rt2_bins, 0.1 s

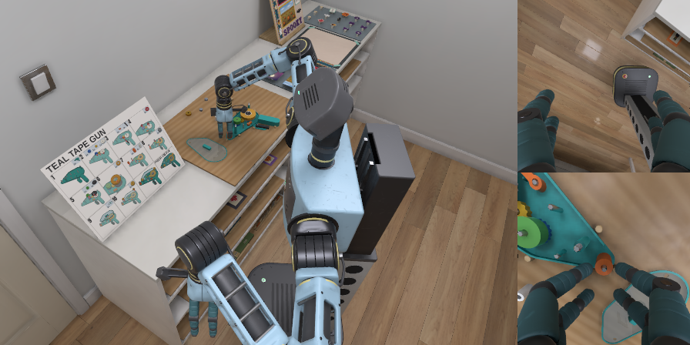R 347 -482 43, 0 0 -100, -17 98 0, 25, tips 18 -20 131, 19 21 131, -19 20 131, -19 -20 131. L 303 329 297, 0 0 -100, 0 -100 0, 112, tips 19 66 131, 19 -66 131, -19 -66 131, -19 66 131. Base. Camera 227 640 1064, -2 -66 -75, -100 -3 6

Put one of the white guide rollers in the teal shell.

0 124 126 138 128 128 126 200 128 128 128 128 128 128 128 128 128 128 128 128 128 128 128 128 128 128 0 128 128 128 128 128 128 128 128 128 128 128 128 128 128 128
